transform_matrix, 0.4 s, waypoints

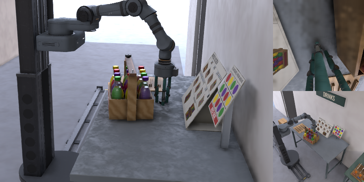R 634 -153 9, -1 0 -100, -77 -64 1, 44. Base. Camera 681 -1989 660, -9 95 -31, 99 11 3
matrix: 0.642 -0.766 -0.007 0.634 -0.766 -0.642 0.001 -0.153 -0.005 0.005 -1.000 0.009; gripper: 0.044
base: 0.000 0.000 0.000

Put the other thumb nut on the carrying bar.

matrix: 0.642 -0.766 -0.004 0.634 -0.766 -0.642 0.000 -0.152 -0.003 0.003 -1.000 0.009; gripper: 0.004
